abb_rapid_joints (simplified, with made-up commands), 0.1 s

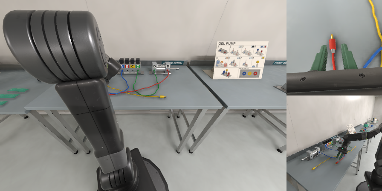R joints 11 14 88 48 64 -82, 527 15 51, 43 59 -68, 81 -59 0, 27. Torso joints 204. Base. Camera -93 -39 416, 69 -35 -63, -45 -89 0
MoveAbsJ [11.1,13.8,88.0,47.7,63.7,-81.7], v10, fine, tool0;
g_MoveTo 27.4;
Set_torso [203.9];
Set_base [0.0,0.0,0.0];

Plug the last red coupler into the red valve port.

MoveAbsJ [10.2,13.9,88.3,47.9,63.3,-82.0], v80, fine, tool0;
